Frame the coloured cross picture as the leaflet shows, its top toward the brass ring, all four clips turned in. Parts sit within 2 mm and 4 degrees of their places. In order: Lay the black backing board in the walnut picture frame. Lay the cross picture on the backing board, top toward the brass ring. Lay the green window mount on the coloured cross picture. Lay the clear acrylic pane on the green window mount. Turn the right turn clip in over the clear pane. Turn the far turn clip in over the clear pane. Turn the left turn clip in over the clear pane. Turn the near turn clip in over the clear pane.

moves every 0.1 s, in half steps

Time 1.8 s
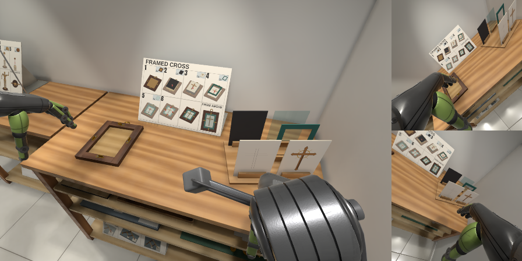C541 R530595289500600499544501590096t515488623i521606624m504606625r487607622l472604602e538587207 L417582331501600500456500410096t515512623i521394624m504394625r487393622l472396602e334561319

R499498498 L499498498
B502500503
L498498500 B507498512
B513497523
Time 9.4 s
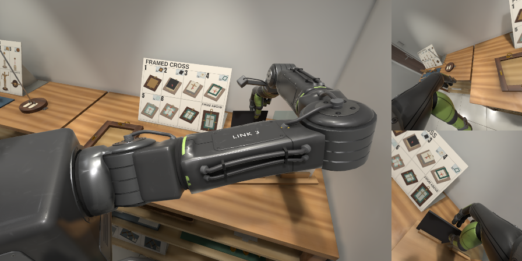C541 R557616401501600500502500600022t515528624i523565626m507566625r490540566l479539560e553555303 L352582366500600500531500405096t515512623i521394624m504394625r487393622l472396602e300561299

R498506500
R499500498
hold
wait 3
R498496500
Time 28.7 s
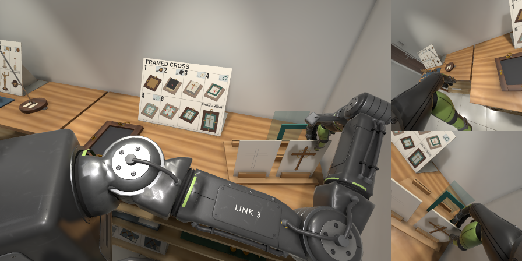C541 R595617361510599500501500600019t515530625i524564626m507564626r490541566l479539560e550590280 L352582366500600500531500405096t515512623i521394624m504394625r487393622l472396602e300561299

Rt500506500i500494500m500494500
Rt500506500i500494500m500494500
Rt500505500i500494500m500494500
Rt500506500i500494500m500494500
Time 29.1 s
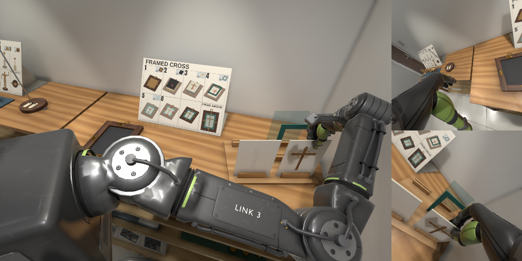C541 R595617361510599500502500600003t516538625i524556626m507555626r490541566l479539560e550590280 L352582366500600500531500405096t515512623i521394624m504394625r487393622l472396602e300561299

R498496501m500497499
R498486501t500506497i499497498m499497498l500500499
R498472500t501511495i499496497m499495497r500500497l500500498
R498454500t501514494i498494497m499494497l500500497
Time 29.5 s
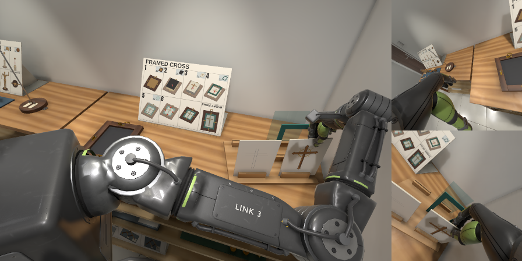C541 R595614361510599500501500600000t515539624i524553625m506553625r490541565l479539559e550589281 L352582366500600500531500405096t515512623i521394624m504394625r487393622l472396602e300561299

R498444500r500500497
R498450501t501512496r500500497l501500497
R496464501r500500497
Rr500500497l501501498
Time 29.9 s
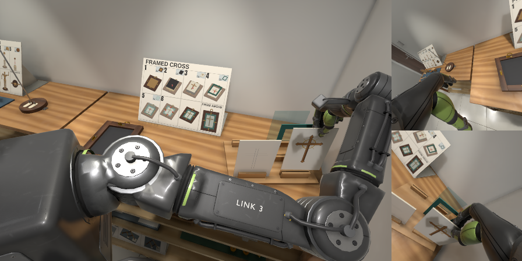C541 R595604362510599500502500600000t515540624i523554625m506553625r490541561l479539555e552585282 L352582366500600500531500405096t515512623i521394624m504394625r487393622l472396602e300561299

R498492500r500500497l500500498
hold
Rr500501497l500500498
R497498503
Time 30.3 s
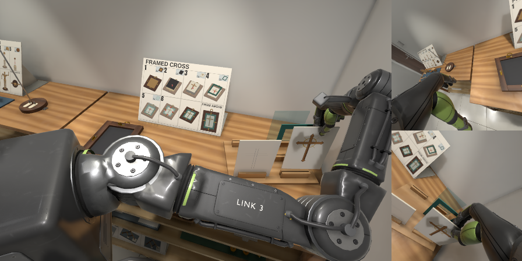C541 R595604361510599500502500600000t515540624i523554625m506553625r491541558l479539553e552585283 L352582366500600500531500405096t515512623i521394624m504394625r487393622l472396602e300561299

R495496513
R487494526r499501499l500501499
R471492542
R450490551e504502524
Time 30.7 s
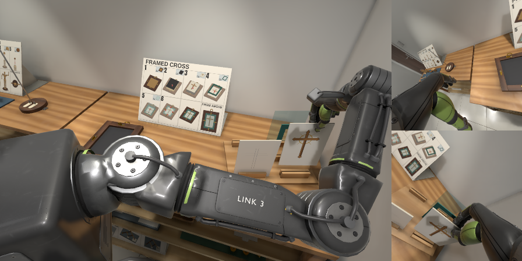C541 R592603367510599500501500600000t515540624i523554625m506553625r490542556l479540551e553584285 L352582366500600500531500405096t515512623i521394624m504394625r487393622l472396602e300561299

R421492535r500501499l500501500
R398494513
R388496500
R386496500
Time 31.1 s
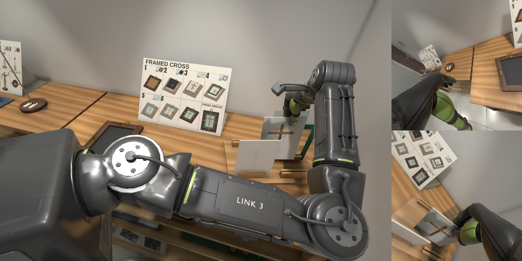C541 R575602372511599500502500600000t515540624i523554625m506553625r490543556l478541551e552586282 L352582366500600500531500405096t515512623i521394624m504394625r487393622l472396602e300561299

R386498500e495508486
R388500500e497506495
R388500500e500500500
R386498500e503494511
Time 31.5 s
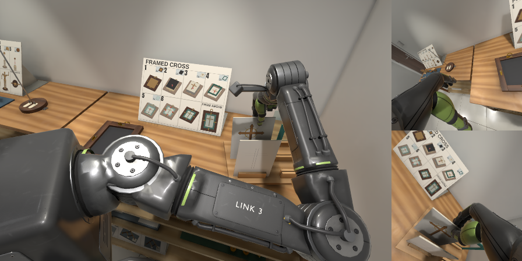C541 R547602372511599500502500600000t515540624i523554625m506553625r490543556l478541551e551586280 L352582366500600500531500405096t515512623i521394624m504394625r487393622l472396602e300561299

R388498500e506492524
R386498502e510488534
R387498506498500501500e514482551
R389500513e512472573
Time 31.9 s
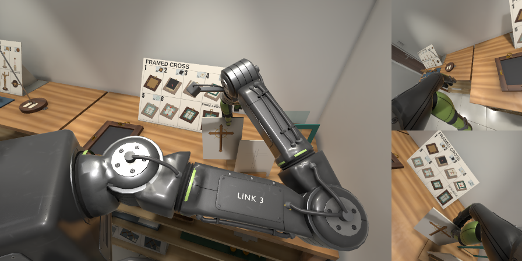C541 R523602372511599500502500600000t515540624i523554625m506553625r490543556l478541551e553584288 L352582366500600500531500405096t515512623i521394624m504394625r487393622l472396602e300561300

R389502523496502501500e512464598
R389504529494504500500e503458625
R390504534494506500500e491460638
R392504534494506500500
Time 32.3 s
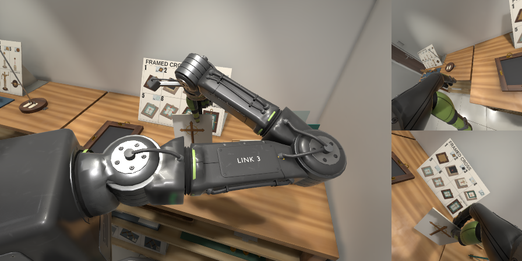C541 R499604378511599495504504600000t515540624i523554625m506553625r490543556l478541551e553575314 L352582366500600500531500405096t515512623i521394624m504394625r487393622l472396602e300561299

R395504533494506500500
R395504533494506500500
R395504533496506501500
R392504534496504501500
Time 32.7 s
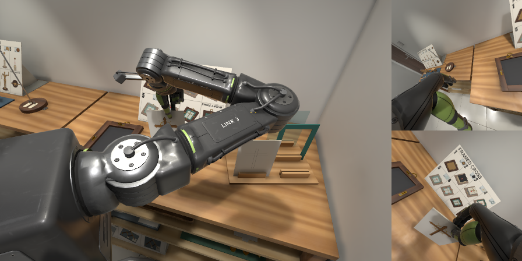C541 R477605386511599490509509599000t515540624i523554625m506553625r490543556l478541551e541568344 L352582366500600500531500405096t515512623i521394624m504394625r487393622l472396602e300561299

R393504532494504500500e411476605
R393504532494506500500t500511496
R395502533496506501500
R395504531494504500500
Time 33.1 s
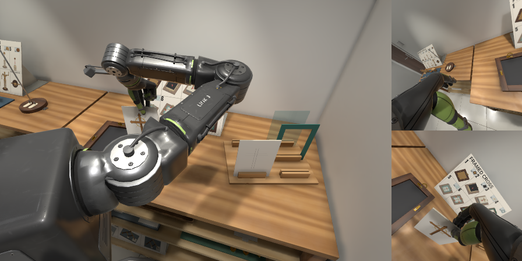C541 R453607393511598485513514598000t515540624i523554625m506553625r490543556l478541551e520564365 L351582366500600500531500405096t515512623i521394624m504394625r487393622l472396602e300561299

R395504531494506500500
R395506531496506501500e393478545
R399506532498504501500e399468532
R403506531498502501500
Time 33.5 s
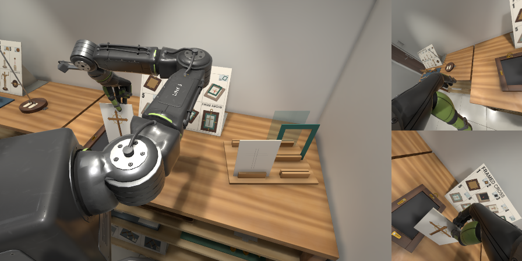C541 R430608401510597480517518597000t515540624i523554625m506553625r490543556l478541551e497560375 L351582366500600500531500405096t515512623i521394624m504394625r487393622l472396602e300561299

R411512527498502501500
R422514523
R444510519
R466506510
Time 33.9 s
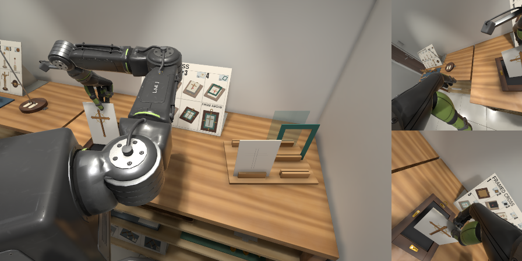C541 R413611406510597479518519596000t515540624i523554625m506553625r490543556l478541551e480561378 L351582366500600500531500405096t515512623i521394624m504394625r487393622l472396602e300561299

R487502503
hold
R502498499
hold
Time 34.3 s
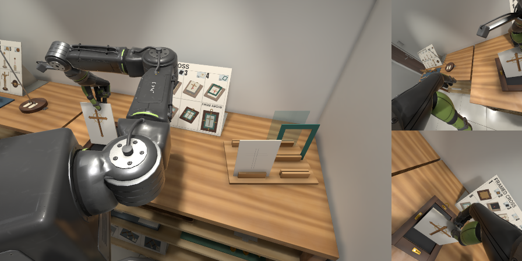C541 R411612407510597479518519597000t515540624i523554625m506553625r490543556l478541551e478562379 L351582366500600500531500405096t515512623i521394624m504394625r487393622l472396602e300561299

hold
hold
R505498497
hold
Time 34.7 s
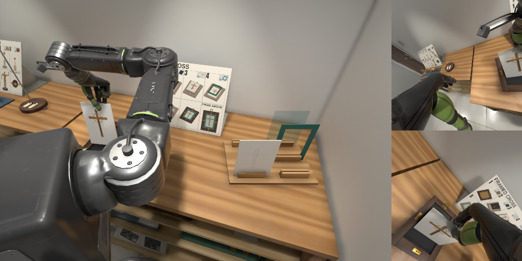C541 R411612407510597479518519597000t515540624i523554625m506553625r490543556l478541551e478562379 L351582366500600500531500405096t515512623i521394624m504394625r487393622l472396602e300561299

R505498497
hold
hold
hold
hold
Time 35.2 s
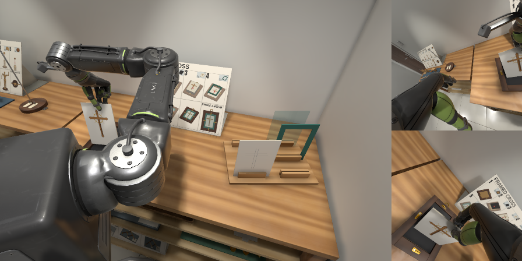C541 R411612407510597479518519597000t515540624i523554625m506553625r490543556l478541551e478562379 L351582366500600500531500405096t515512623i521394624m504394625r487393622l472396602e300561299

hold
R497504479498502500500
R493510461496502501500
R493516463
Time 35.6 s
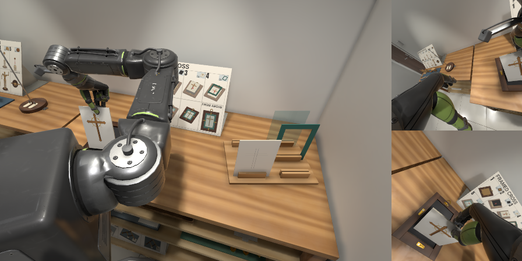C541 R410614402509597477519521596000t515540624i523554625m506553625r490543556l478541551e478562379 L351582366500600500531500405096t515512623i521394624m504394625r487393622l472396602e300561299

R493520478e494502500
R495516488e494502500
R495506495
R494500499
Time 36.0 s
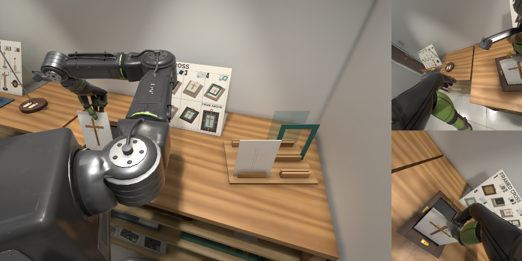C541 R409617399509597477519521596000t515540624i523554625m506553625r490543556l478541551e477563379 L351582366500600500531500405096t515512623i521394624m504394625r487393622l472396602e300561299

R492498500
R492498500
R494498499
R510502494502502509500
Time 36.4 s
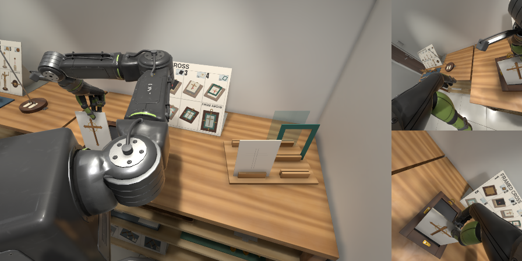C541 R407617399508597477519521596000t515540624i523554625m506553625r490543556l478541551e474563379 L351582366501600500531500405096t515512623i521394624m504394625r487393622l472396602e300561299

R525506490502502515500
R522504487501500511500
R508500484
R501502488
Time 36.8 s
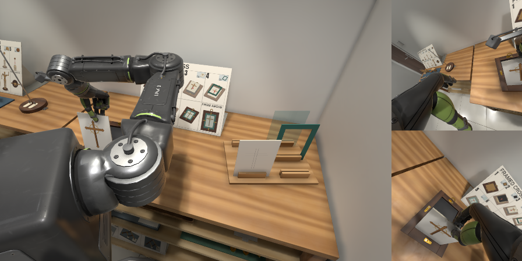C541 R410618397502598478518521596000t515540624i523554625m506553625r490543556l478541551e481565379 L351582366500600500531500405096t515512623i521394624m504394625r487393622l472396602e300561299

R500506494
hold
R503502497
hold
